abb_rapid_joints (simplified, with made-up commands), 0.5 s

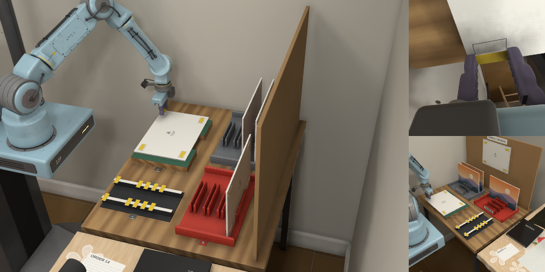R joints -73 61 -26 97 35 38 9, 367 441 59, 0 0 -100, 1 -100 0, 33. Torso joints 580. Base. Camera 1089 -1114 1181, -27 75 -60, 95 31 -4
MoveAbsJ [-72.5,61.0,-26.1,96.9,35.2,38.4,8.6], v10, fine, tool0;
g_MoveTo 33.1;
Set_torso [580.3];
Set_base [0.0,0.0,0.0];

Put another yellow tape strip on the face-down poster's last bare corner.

MoveAbsJ [-71.9,62.4,-25.2,96.4,36.1,37.0,8.5], v30, fine, tool0;
g_MoveTo 48.1;
